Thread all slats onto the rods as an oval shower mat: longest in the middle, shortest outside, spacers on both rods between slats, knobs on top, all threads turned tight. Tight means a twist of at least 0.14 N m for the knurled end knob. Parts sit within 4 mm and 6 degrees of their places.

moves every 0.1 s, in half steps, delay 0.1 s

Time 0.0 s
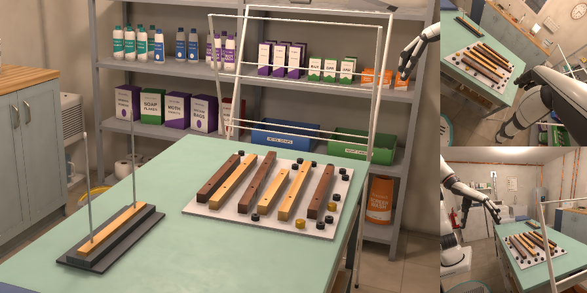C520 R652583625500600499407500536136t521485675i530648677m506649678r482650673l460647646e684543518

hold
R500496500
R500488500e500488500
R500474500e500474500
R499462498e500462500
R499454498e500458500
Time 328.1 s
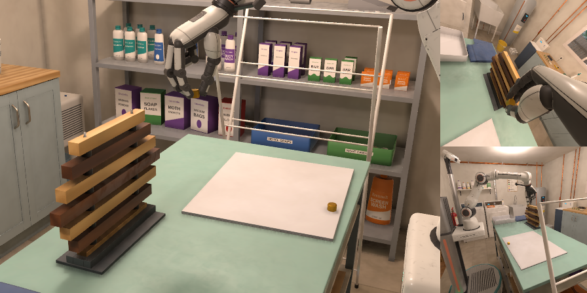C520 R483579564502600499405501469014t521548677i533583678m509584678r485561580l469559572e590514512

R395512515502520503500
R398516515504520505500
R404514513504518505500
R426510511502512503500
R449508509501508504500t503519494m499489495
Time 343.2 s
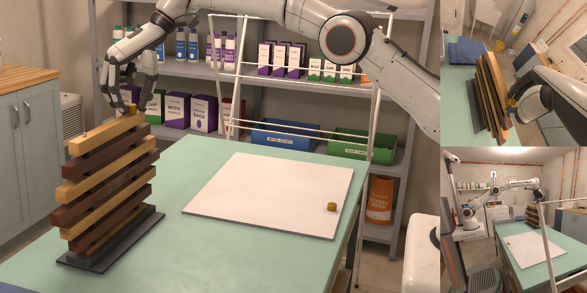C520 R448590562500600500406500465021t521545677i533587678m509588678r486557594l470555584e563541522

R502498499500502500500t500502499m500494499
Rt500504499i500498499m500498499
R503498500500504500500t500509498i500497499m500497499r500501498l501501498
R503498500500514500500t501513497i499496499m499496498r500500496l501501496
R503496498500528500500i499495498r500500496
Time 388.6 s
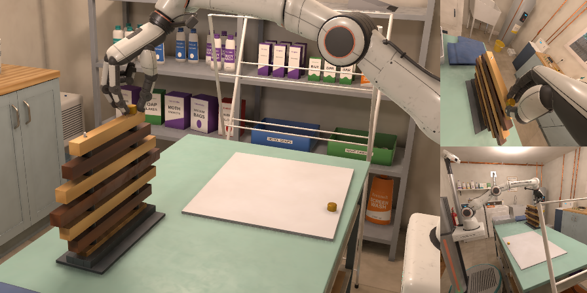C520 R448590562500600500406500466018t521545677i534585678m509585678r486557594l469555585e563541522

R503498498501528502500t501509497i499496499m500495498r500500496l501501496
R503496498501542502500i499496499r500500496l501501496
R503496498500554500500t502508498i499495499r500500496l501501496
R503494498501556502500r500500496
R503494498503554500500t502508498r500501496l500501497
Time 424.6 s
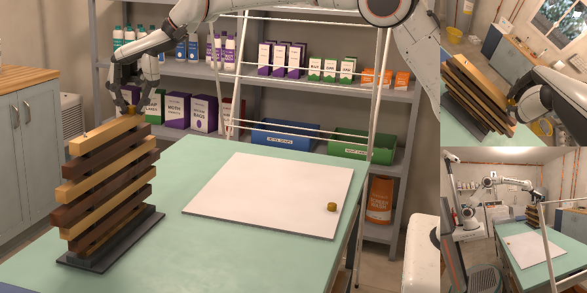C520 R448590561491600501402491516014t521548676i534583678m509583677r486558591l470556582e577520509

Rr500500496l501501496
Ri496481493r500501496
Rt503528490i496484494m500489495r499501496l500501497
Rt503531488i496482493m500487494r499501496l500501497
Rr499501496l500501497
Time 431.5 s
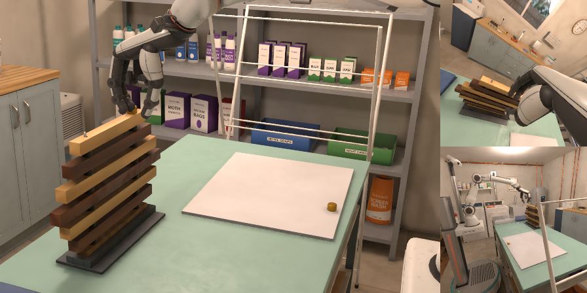C520 R456581526493600505418491556032t521540677i534593678m509594678r486557594l470556585e585507468

R568534526
R583542532499502498500
R590546535498504497500
R590546535499504498500
R587546534499504498500
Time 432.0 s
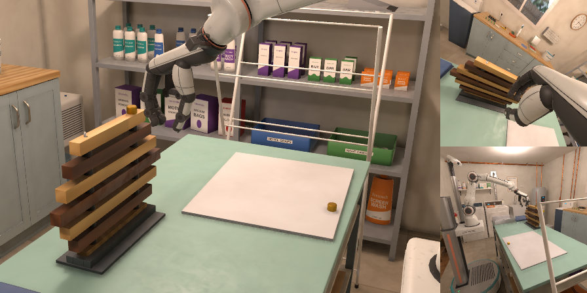C520 R475591533493600504419492558032t521540676i534593678m509594678r486557594l470556585e595503466

R591548536498504497500
R590546535499504496500
R588546533500504497500
R590548535500504497500
R590548535499504496500
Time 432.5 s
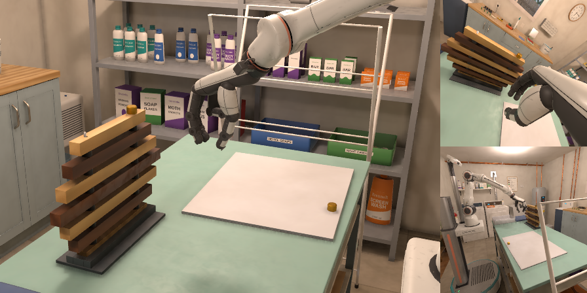C520 R499604543494600503421494560032t521540676i534593678m509594678r486557594l470556585e604502463

R590548535
R590548535498504497500
R587546534
R590550535500504497500
R590550535
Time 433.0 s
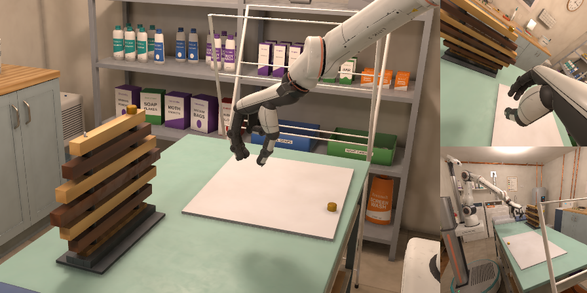C520 R523617552496600502422496563032t521540676i534593678m509594678r486557594l470556585e608501464

R591550534499502496500
R590548535499504496500
R590550535
R587548534500504497500
R590550532499504496500
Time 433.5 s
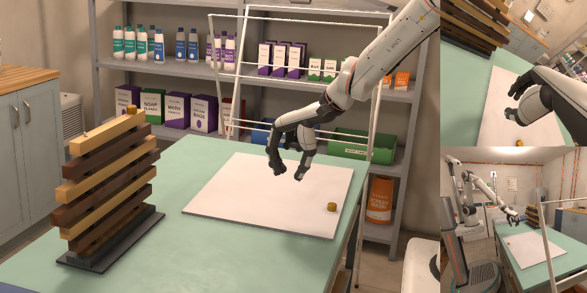C520 R547631561497600501424497565032t521540676i534593678m509594678r486557594l470556585e609502470

R588550533
R587548534500502497500
R585546533499504496500
R580544529499506496500
R563536523
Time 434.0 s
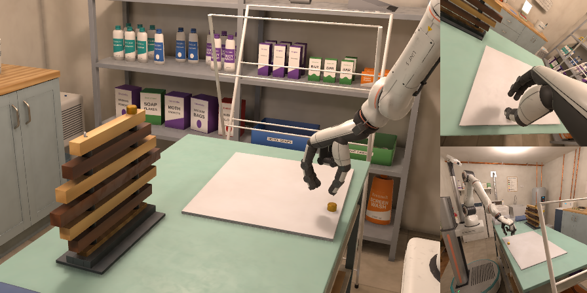C520 R571644571498600500426499567032t521540676i534593678m509594678r486557594l470556585e611505483

R542522516
R520510507
hold
hold
hold
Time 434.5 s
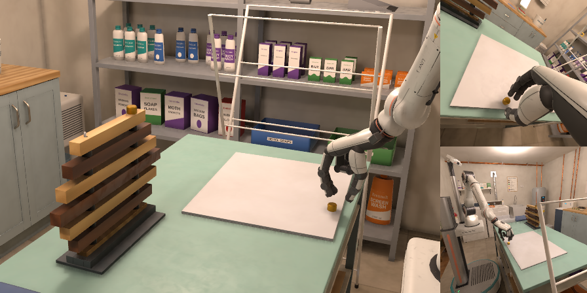C520 R582650575499600500427500569032t521540676i534593678m509594678r486557594l470556585e613508489

hold
hold
hold
R497500500
hold
R499500498
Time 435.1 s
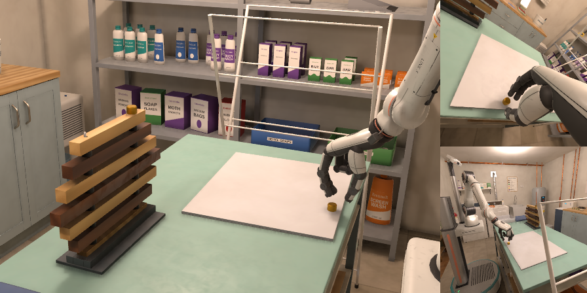C520 R581650575500600500427500569032t521540676i534593678m509594678r486557594l470556585e613507489

hold
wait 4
R490508507
R481518515
R484528512
R492532506
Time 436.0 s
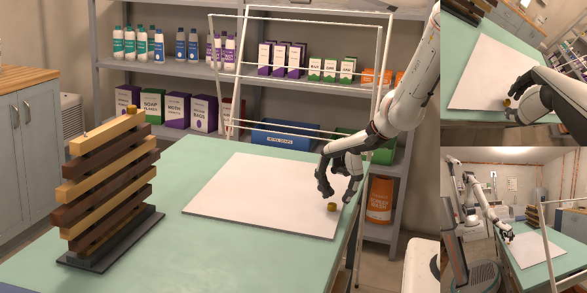C520 R579653576500600499427500569032t521540676i534593678m509594678r486557594l470556585e612509492

R498530501
R502524499
R502514499502500499500
hold
hold
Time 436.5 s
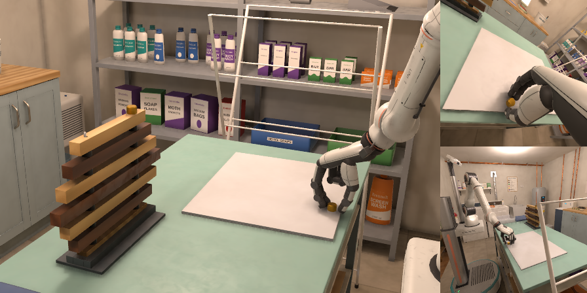C520 R578660577500600500427500569032t521540676i534593678m509593678r486557594l470556585e611512498

Rt500502500i500498500m500498500
Rt500505500i500496500m500495500
hold
Rt500504500i500495500m500495500
R500500497t500499500i500496500m500495500
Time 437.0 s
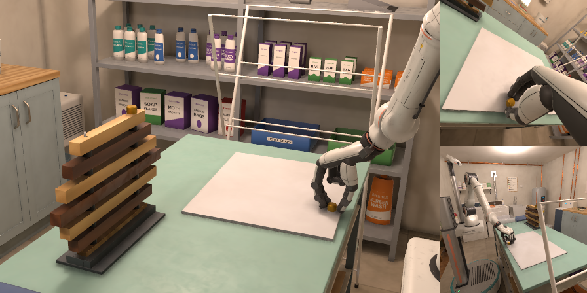C520 R578660577500600500427500568025t521543677i534590678m509589678r486557594l470556585e611512498

Ri500495500m500495500
Ri500495500m500495500
Ri500495500m500495500
Ri500494500m500495500
Ri499494500m500495500
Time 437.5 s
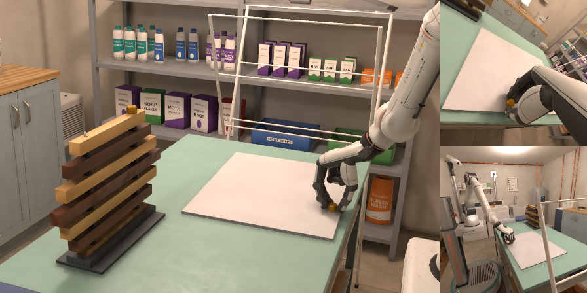C520 R578660577500600500427500569020t521542677i534584678m509582678r486557594l470556585e611512498

Ri499493500m500499500
Rt501507499i499497499m500498499
Rt501515496i499495497m499496497r500501496l501500497
Rt502521494i498492496m499492496r500500496
Rt502520494i498490496r500500496l501501496
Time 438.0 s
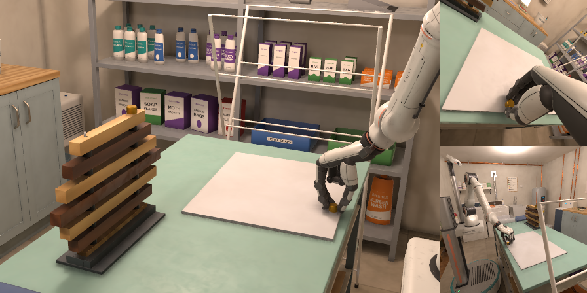C520 R578660577500600500427500569016t521543677i534581679m509579678r486557593l470556584e611512498

Ri498489496m500491496r500500496l501501496
Rt502518495r500500496
Rr500501496l500501497
Rr500501496l500501497
R500496497
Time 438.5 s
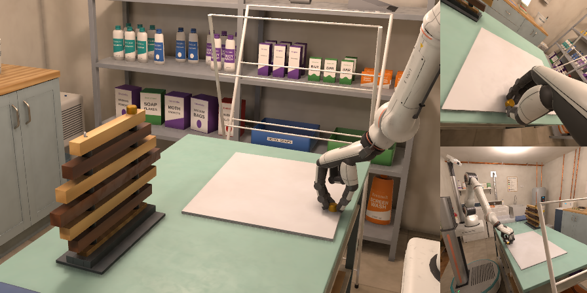C520 R578660577500600500427500569014t521544676i534581678m509578678r486557586l470557578e611512498

R500476497500500500500r500501496l500501497
R498450497
R491430494500498500500r500501497l500501497
R477422490500494500500r499502498
R457422483500490500500
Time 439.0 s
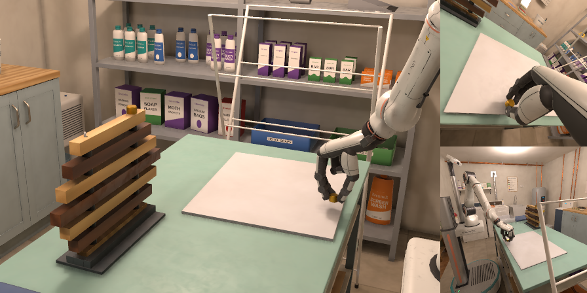C520 R578650577500600501427500568014t521544676i534581678m509578678r486559581l469559573e612508491

R436422476497488500500
R427426473497486500500
R424428473500484500500
R424428473500484500500
R425428471498484501500
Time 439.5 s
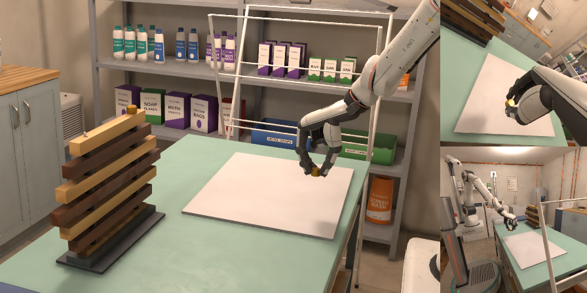C520 R561630571501600501419500559014t521544676i534581678m509578678r485560580l469559572e610503476

R425428471497484502500
R424426473498484501500
R424428473498484501500
R425428471498484501500
R425428471500484503500
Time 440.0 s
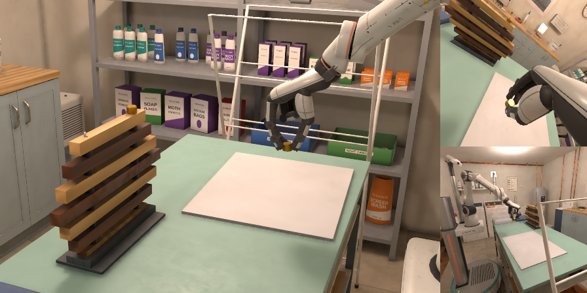C520 R541611564501600500412501547014t521544676i534581678m509578678r485560580l469559572e609502468

R424426473500484503500
R424430473498484501500
R423434471498484501500
R420438468500484503500
R417442468500484503500
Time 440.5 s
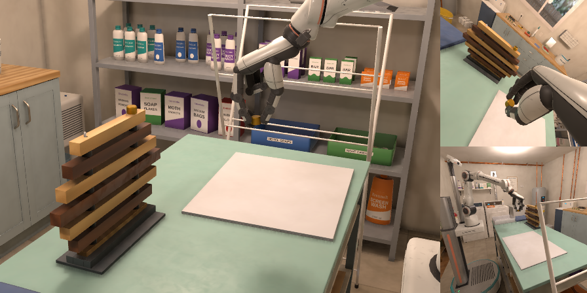C520 R520592557501600501405501533014t521544676i534581678m509578678r485560580l469559572e607502467

R412452467498482501500
R406462466497482502500
R406472466500484503500
R405478464500484503500
R404488463500484503500
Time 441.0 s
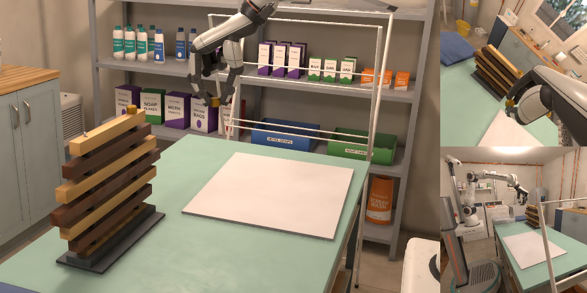C520 R495580548501600500401501517014t521544676i534581678m509578678r485560580l469559572e598504473

R402498464500484503500
R405504464500484503500
R405506464498484504500
R402508464501484504500
R402510464501486504500
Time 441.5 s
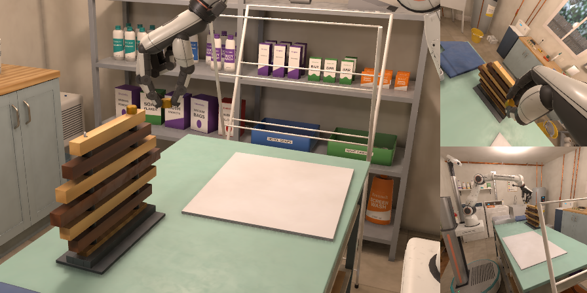C520 R467579538502600500400502501014t521544676i534581678m509578678r485560580l469559572e581511480

R405508464500486503500
R408508465500486503500
R412510467500486503500
R417508470499486506500
R431506475499488506500
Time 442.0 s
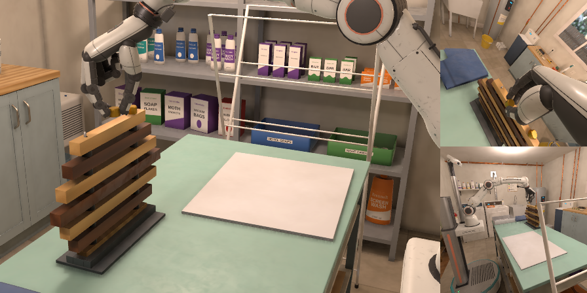C520 R441582529502600500401502487014t521544676i534581678m509578678r485560580l469559572e561527486

R449504483500492503500
R470500490
hold
R503496500500500503500
hold
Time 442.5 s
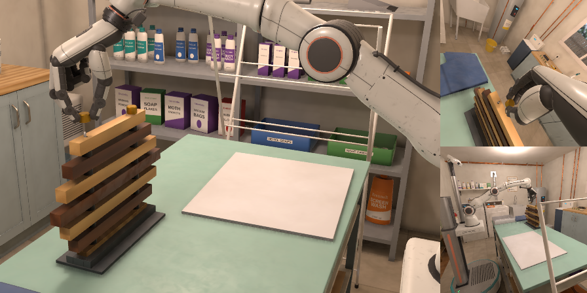C520 R428583524501600500402501481014t521544676i534581678m509578678r485560580l469559572e549542489

hold
hold
hold
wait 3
R504498499
hold
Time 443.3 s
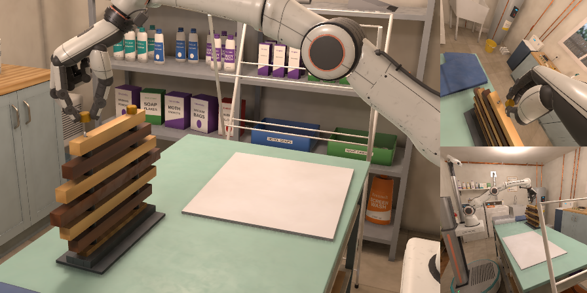C520 R428583525500600500402500481014t521544676i534581678m509578678r485560580l469559572e549541489

R506496501
hold
hold
hold
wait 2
R505502481
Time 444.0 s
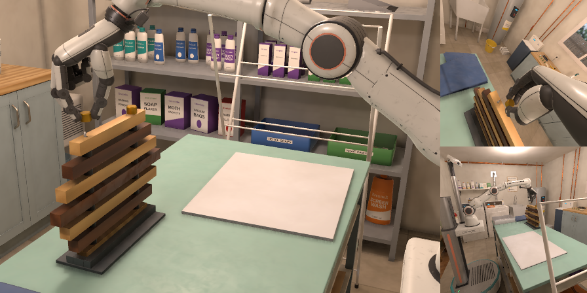C520 R429583525500600500402500481014t521544676i534581678m509578678r485560580l469559572e550540489

R509508466
R509512466
R507516480
R504518489
R503516498
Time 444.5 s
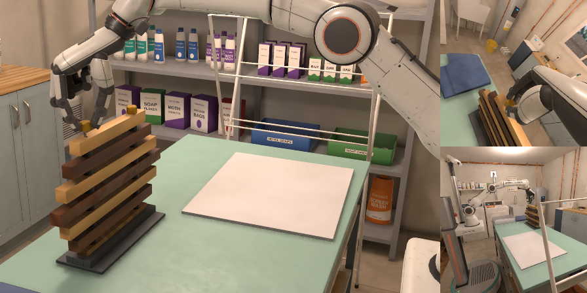C520 R430587518500600500402500481014t521544676i534581678m509578678r485560580l469559572e553533484

R503508500
hold
hold
hold
R506498501500514500500
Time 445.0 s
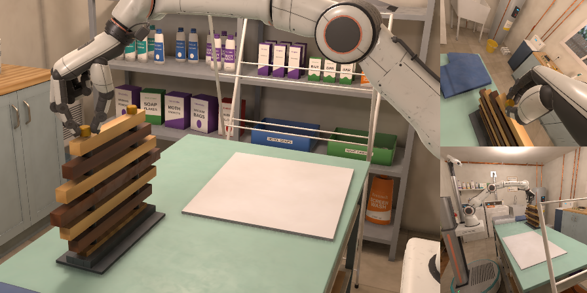C520 R430589518500600500402500481014t521544676i535581678m509578677r485560580l469559572e554532484

R507498500500528500500
R509498498500540500500
R509498498500548500500
R508498497502552499500
R506498498502550499500
